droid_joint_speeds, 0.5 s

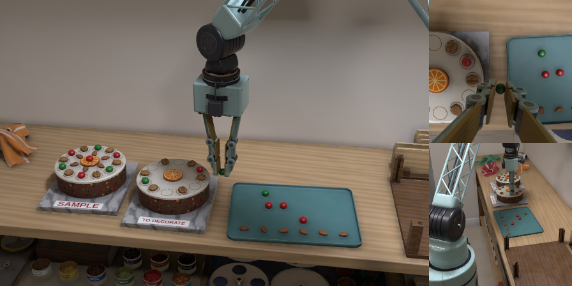R joints -57 41 100 -1 40 66, 468 655 127, 1 -2 -100, -15 -99 1, 17. Torso joints 157. Camera -780 504 883, 87 12 -48, 14 -99 0

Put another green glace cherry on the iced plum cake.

[-0.12, 0.08, -0.19, 0.02, 0.11, 0.46, 0.92, 0.000]
